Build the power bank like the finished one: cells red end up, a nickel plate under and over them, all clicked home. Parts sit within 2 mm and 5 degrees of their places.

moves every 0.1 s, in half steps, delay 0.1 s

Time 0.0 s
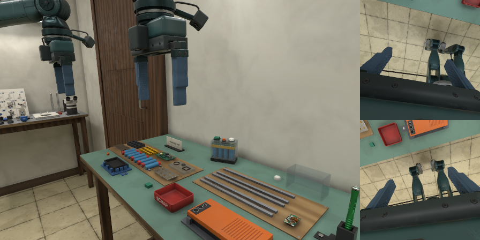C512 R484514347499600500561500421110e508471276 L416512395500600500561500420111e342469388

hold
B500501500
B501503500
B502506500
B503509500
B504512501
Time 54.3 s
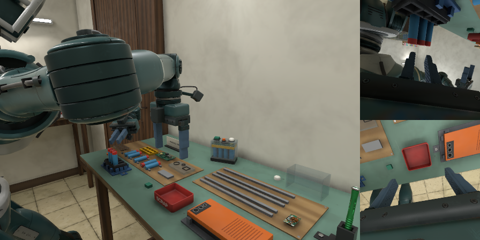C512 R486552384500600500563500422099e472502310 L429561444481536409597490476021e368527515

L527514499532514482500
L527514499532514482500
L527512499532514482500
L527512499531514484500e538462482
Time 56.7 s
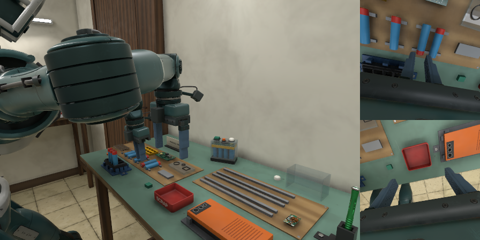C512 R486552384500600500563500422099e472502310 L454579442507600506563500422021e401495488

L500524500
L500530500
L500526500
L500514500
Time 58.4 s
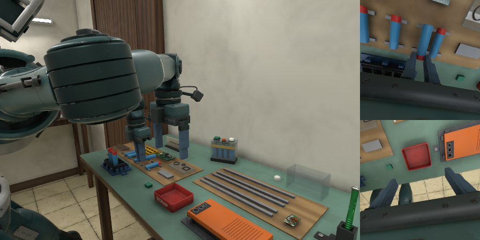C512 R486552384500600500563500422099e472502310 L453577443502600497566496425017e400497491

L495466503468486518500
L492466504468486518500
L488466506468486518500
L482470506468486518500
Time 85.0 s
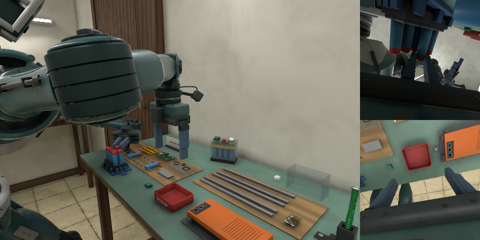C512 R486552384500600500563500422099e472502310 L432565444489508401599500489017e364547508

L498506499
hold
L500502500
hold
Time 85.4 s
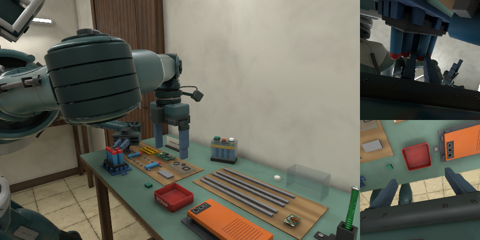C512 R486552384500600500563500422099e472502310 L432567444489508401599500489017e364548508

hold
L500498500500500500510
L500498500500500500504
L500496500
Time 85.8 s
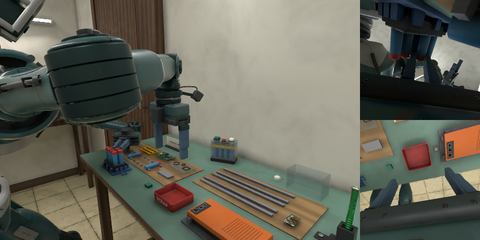C512 R486552384500600500563500422099e472502310 L432567444489508401599500489018e364548507

L500482500
L502466501502498501500
L503464503507490511500
L505474507511480519500e470470527
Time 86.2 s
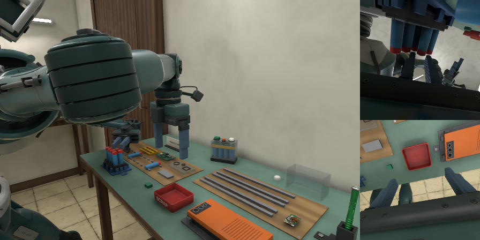C512 R486552384500600500563500422099e472502310 L432562444490509401600501490021e363545510

L506486512513474526500e466468529
L506496518513474526500
L509504520514474524500
L509508520514474524500
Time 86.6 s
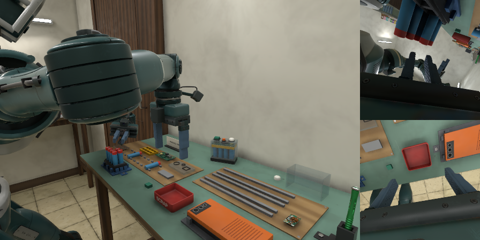C512 R486552384500600500563500422099e472502310 L433560446504517402598517507021e357540514

L509508520513474526500
L509510520513472526500
L511508519514472524500
L508510519514474524500
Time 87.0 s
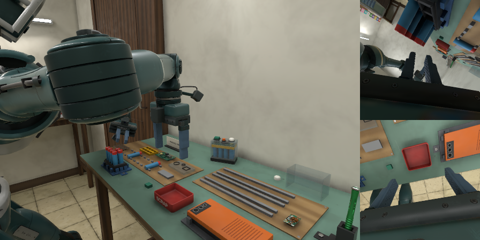C512 R486552384500600500563500422099e472502310 L435562450519529406590533528021e352535518

L508508519514474524500
L509508518514474524500
L509508518514474524500
L509508520513474526500
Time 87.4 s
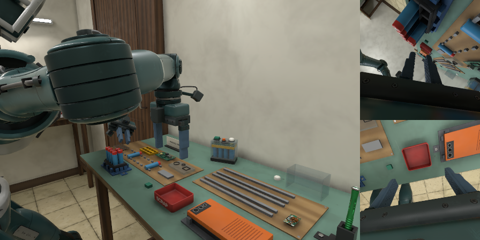C512 R486552384500600500563500422099e472502310 L437564454531545416573545551021e348526521

L509508520513474526500
L511508519514474524500e507448508
L509508518514474524500e515450504
L509508518514474524500e516448503
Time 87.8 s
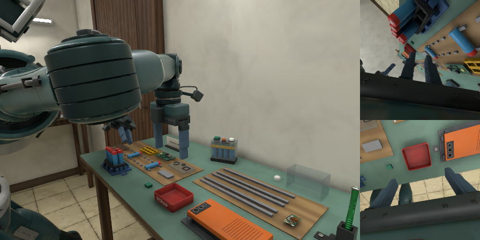C512 R486552384500600500563500422099e472502310 L438566458536557426555551566021e349519522

L509508518513474526500e521452499
L509508518513474526500
L509508518514474527500
L511508519516472525500
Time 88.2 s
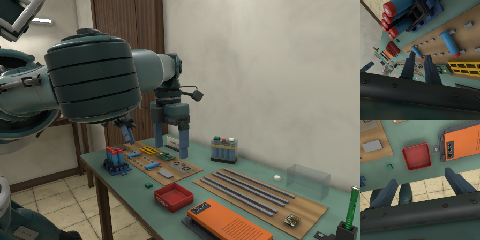C512 R486552384500600500563500422099e472502310 L440568461537570440532552580021e353509522

L511508519514472524500
L509508518513474526500
L508508519513474526500
L509508518514474524500
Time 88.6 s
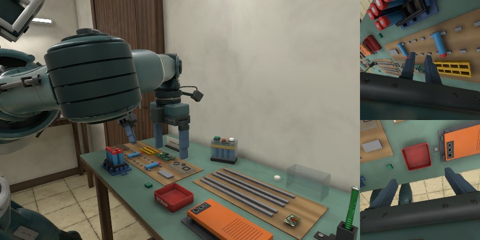C512 R486552384500600500563500422099e472502310 L442570465533583455506546589021e360499520

L509510518514474524500
L509510518514474524500
L509510518513472526500
L509508518513472526500
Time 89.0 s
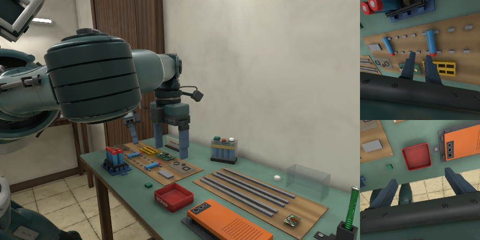C512 R486552384500600500563500422099e472502310 L444572470523593471477534591021e371490514

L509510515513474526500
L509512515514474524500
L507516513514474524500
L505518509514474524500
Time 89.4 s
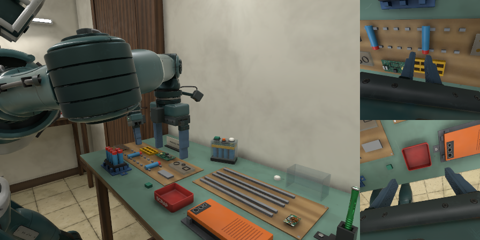C512 R486552384500600500563500422099e472502310 L446574473510598484454519587021e380487507

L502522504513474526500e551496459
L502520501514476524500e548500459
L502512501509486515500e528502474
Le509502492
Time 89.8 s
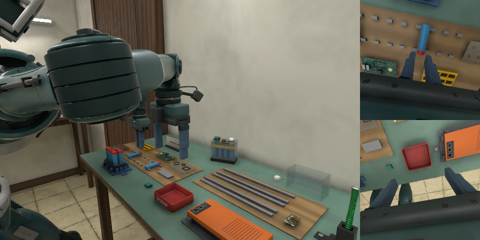C512 R486552384500600500563500422099e472502310 L447578475496600494439502579021e388487501

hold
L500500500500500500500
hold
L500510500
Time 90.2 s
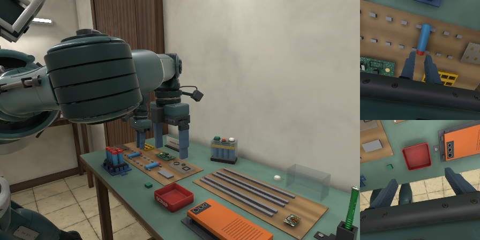C512 R486552384500600500563500422099e472502310 L447579475493600495437500578021e389487500

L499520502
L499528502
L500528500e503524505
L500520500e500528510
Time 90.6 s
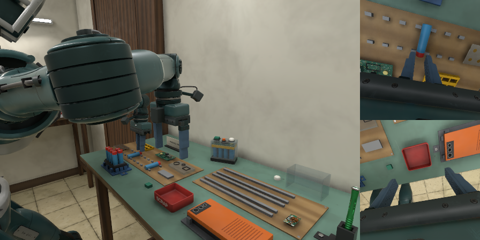C512 R486552384500600500563500422099e472502310 L447582475493600495437500578021e390489500

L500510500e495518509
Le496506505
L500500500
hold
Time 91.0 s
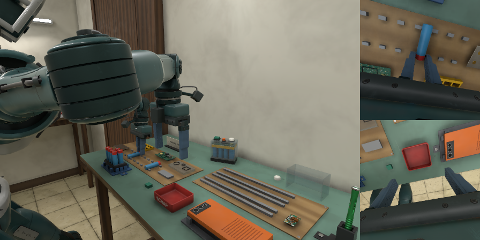C512 R486552384500600500563500422099e472502310 L447585475493600495437500578021e390493501

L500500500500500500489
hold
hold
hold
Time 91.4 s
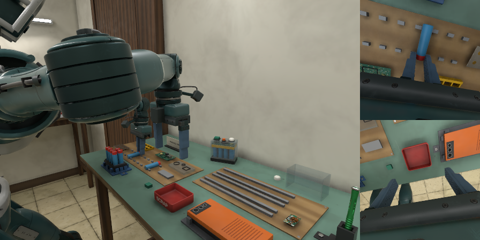C512 R486552384500600500563500422099e472502310 L447585475493600495437500578017e390493501

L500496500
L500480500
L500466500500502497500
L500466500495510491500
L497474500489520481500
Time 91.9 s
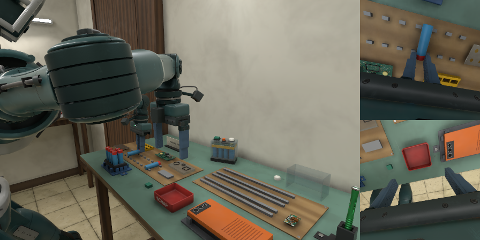C512 R486552384500600500563500422099e472502310 L447581475494600495437501578017e389491502

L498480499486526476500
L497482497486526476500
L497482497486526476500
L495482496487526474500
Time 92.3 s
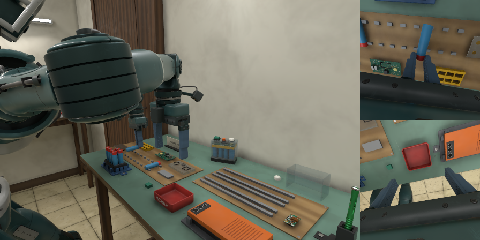C512 R486552384500600500563501422099e472502310 L446576474510598484455518587017e377491510

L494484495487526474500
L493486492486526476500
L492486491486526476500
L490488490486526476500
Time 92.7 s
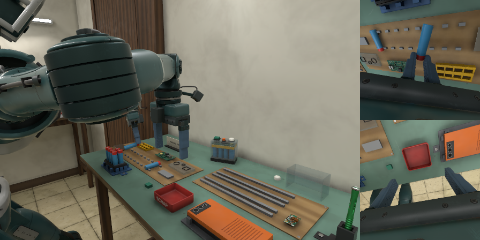C512 R486552384500600500563501422099e472502310 L445573473523593471478534591017e367495516

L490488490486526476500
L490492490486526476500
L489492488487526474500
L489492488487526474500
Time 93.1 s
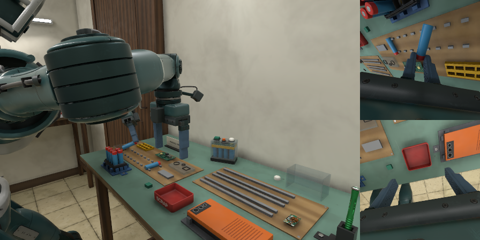C512 R486552384500600500563501422099e472502310 L443570471532585458500544590017e360500520

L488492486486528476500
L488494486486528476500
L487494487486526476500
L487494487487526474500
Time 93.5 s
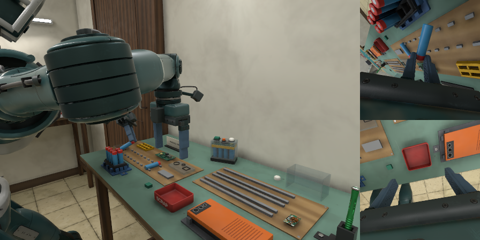C512 R486552384500600500563500422099e472502310 L441569468537574443526550583017e352509522

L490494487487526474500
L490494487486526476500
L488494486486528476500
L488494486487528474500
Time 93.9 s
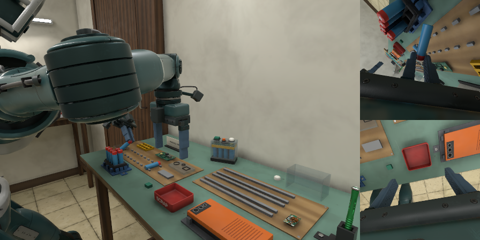C512 R486552384500600500563500422099e472502310 L439567465537560430550551570017e347519522

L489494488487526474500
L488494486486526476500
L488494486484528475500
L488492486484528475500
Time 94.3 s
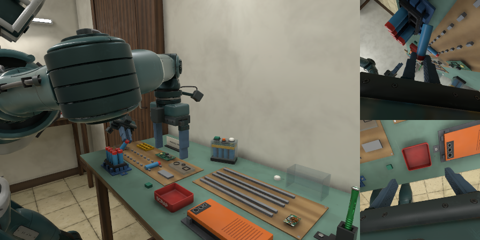C512 R486552384500600500563500422099e472502310 L436565462531544416574545551017e346529520

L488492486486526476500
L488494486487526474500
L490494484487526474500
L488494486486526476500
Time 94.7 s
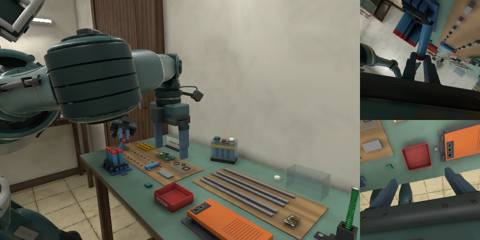C512 R486552384500600500563500422099e472502310 L433564459520530407589533530017e349535518

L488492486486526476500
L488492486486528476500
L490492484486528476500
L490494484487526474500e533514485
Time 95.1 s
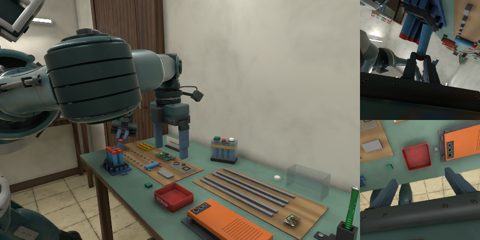C512 R486552384500600500563500422099e472502310 L431562456505518402598518508017e355540515

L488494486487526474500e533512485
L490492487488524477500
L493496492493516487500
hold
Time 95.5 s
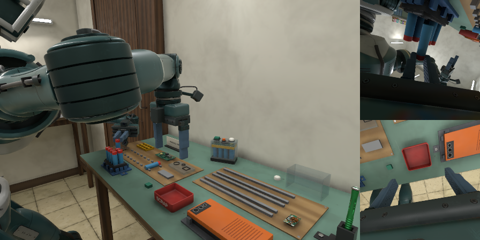C512 R486552384500600500563500422099e472502310 L429561453490509401599501490017e361543512

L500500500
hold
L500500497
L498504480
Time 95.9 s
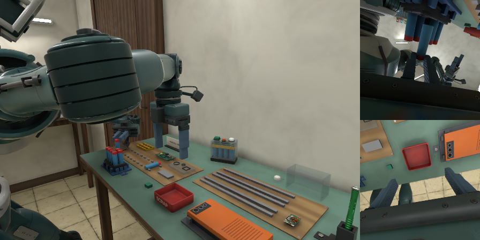C512 R486552384500600500563500422099e472502310 L429561453488509401599500488017e361543512

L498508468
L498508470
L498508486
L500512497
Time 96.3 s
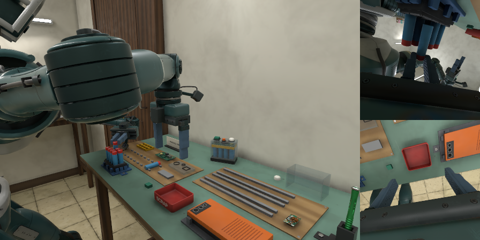C512 R486552384500600500563500422099e472502310 L428562448488509401599500488017e361544511

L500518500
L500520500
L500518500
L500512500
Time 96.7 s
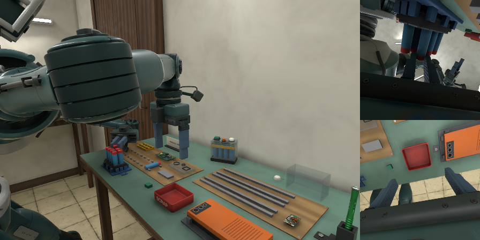C512 R486552384500600500563500422099e472502310 L428566448489509401599501489017e361545510

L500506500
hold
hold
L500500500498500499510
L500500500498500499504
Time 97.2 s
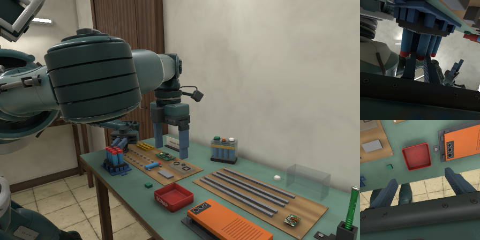C512 R486552384500600500563500422099e472502310 L428567448489509401599500489017e361546510

L500498500
L500480500
L500464500500498503500
L504464501507488511500
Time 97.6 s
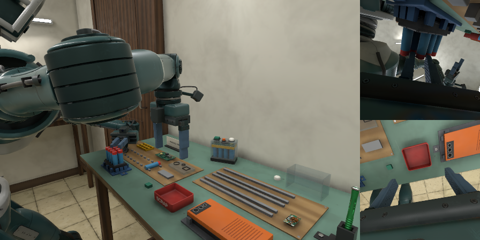C512 R486552384500600500563500422099e472502310 L428565448489508401599500489021e361546510

L510474500512480520500
L517486501514474524500e477470522
L523498500513474526500e481474518
L526504500513474526500e486476514
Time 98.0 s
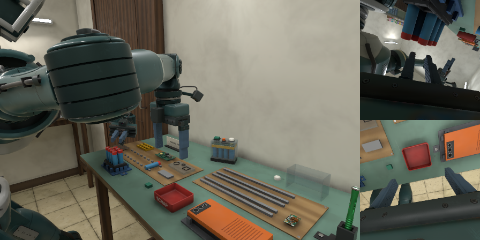C512 R486552384500600500563500422099e472502310 L430560448500515401599513502021e357541514

L524508499514474524500
L524510502514472524500
L526508500514472524500
L526508500514474524500
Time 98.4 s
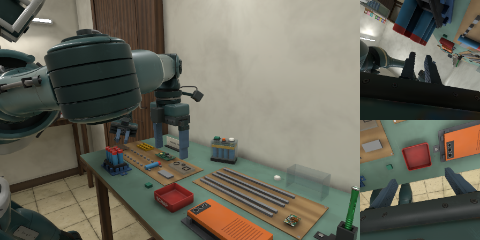C512 R486552384500600500563500422099e472502310 L436561448517528405591531526021e354535517

L524508499514474524500
L524510499513474526500
L526508500513474526500
L526508500514474524500
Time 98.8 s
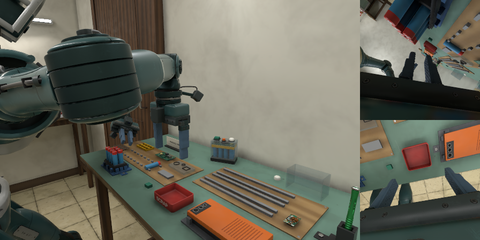C512 R486552384500600500563500422099e472502310 L441563447528541413577544546021e356528519

L524508499514474524500
L524508499514472524500
L524506499514472524500
L524506499514474524500e542434493
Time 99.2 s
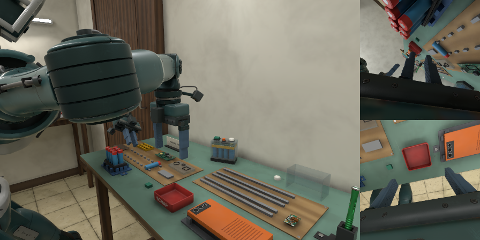C512 R486552384500600500563500422099e472502310 L446565447535554423561550562021e360521519

L524508499513474526500e546430488
L525508497513474526500e549426480
L525508497514474524500e551430475
L524508499514474524500e552430467
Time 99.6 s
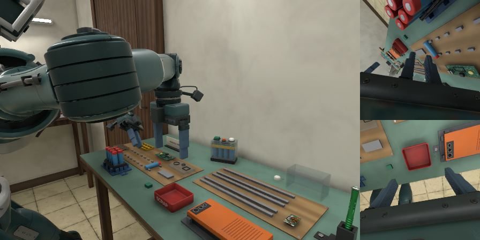C512 R486552384500600500563500422099e472502310 L451567447537567436538552577021e369506517

L526506500513472526500e551430462
L524508499513472526500
L525506497514474524500
L525508497514474524500
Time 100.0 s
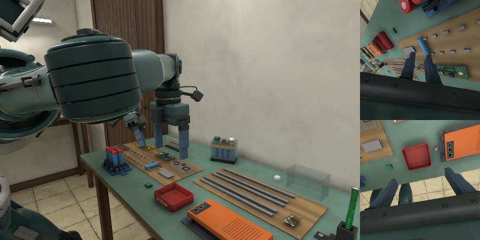C512 R486552384500600500563500422099e472502310 L456569447535580451512548587021e380492509

L525508497513474526500
L525508497513474526500
L525508497514474524500
L524510496514474524500
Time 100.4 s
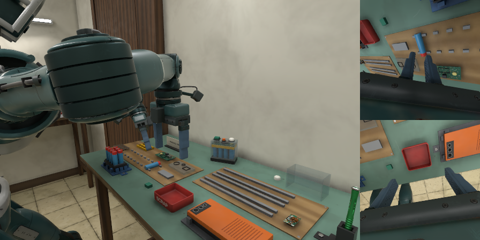C512 R486552384500600500563500422099e472502310 L462571446527590466486539591021e391484497

L522510498514474524500
L522510498513472526500
L522512498513472526500e540518447
L520516498513474526500e537536458
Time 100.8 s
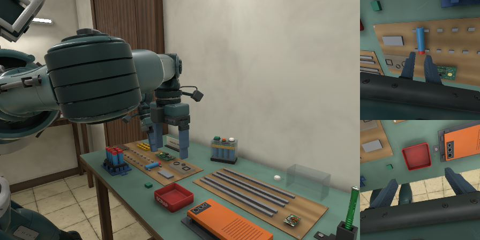C512 R486552384500600500563500422099e472502310 L467573446515597480462525589021e400483485

L516518500514474524500e532546467
L510522500514474524500e529554470
L504524498514476524500e524556470
L500518500509484515500
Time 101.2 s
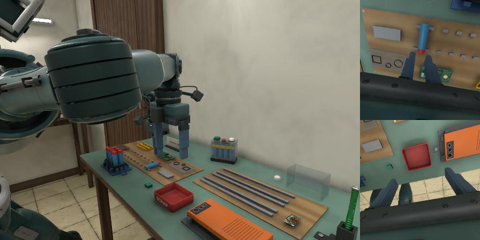C512 R486552384500600500563500422099e472502310 L470577446500600491442507581021e407492477

L500506500503494505500
hold
hold
L500510500
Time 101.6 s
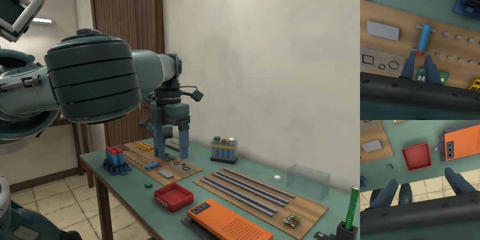C512 R486552384500600500563500422099e472502310 L470579446493600495436500577021e409497474

L500518503e501518506
L500526503e501530508
L500528503e498534512
L499522502e501530508
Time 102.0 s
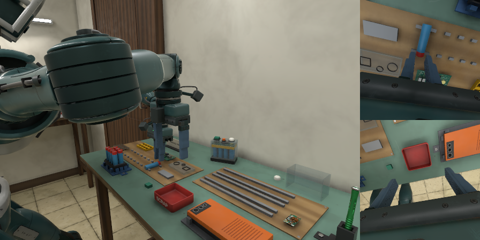C512 R486552384500600500563500422099e472502310 L470582446493600495437500578021e409500475

L500510500e501520506
hold
hold
L500500500
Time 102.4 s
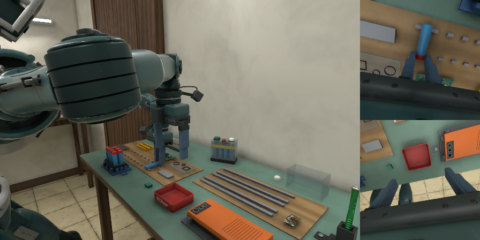C512 R486552384500600500563500422099e472502310 L470585446493600495437500578021e409505476

L500500500500500500489
hold
hold
hold
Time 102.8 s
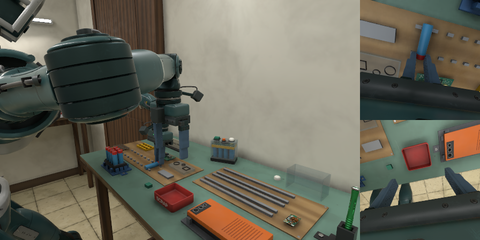C512 R486552384500600500563500422099e472502310 L471585446493600495437500577017e409505476

L500490500
L500472500
L500460500497506495500
L498464499491516485500
L497470503488524477500
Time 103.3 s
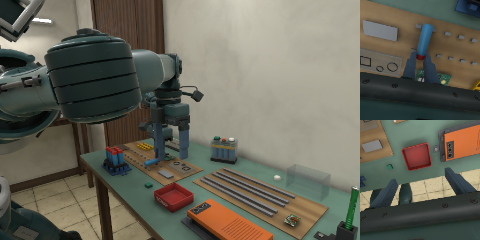C512 R486552384500600500563500422099e472502310 L470579446496600493439503579017e407500480

L495472503486526476500
L492472504486526476500
L487474503484526475500
L485478506486526473500
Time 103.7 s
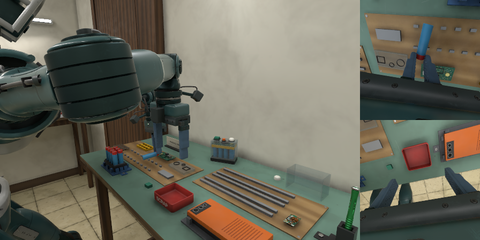C512 R486552384500600500563501422099e472502310 L469574446510598484455518587017e401497489

L482480506487526474500
L478484505486526476500
L477488507486526476500
L475490508486526476500
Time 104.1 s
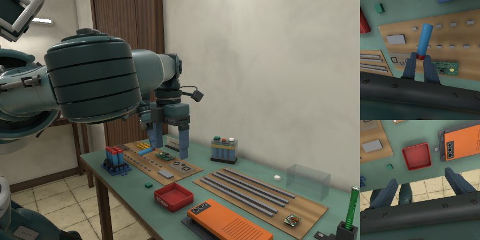C512 R486552384500600500563501422099e472502310 L465569447524593471478534591017e391497501

L474492507489526476500
L474494507487528474500
L472496509486528476500
L472496509486526476500
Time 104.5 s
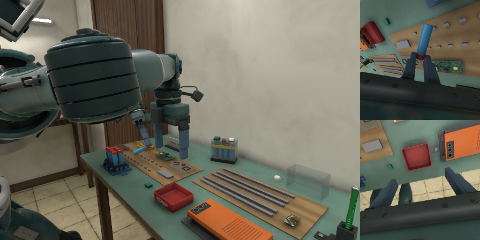C512 R486552384500600500563501422099e472502310 L460567449533584457504545589017e380503511

L472496506486526476500
L472496506486526476500
L472496509486526476500
L472496509487526474500
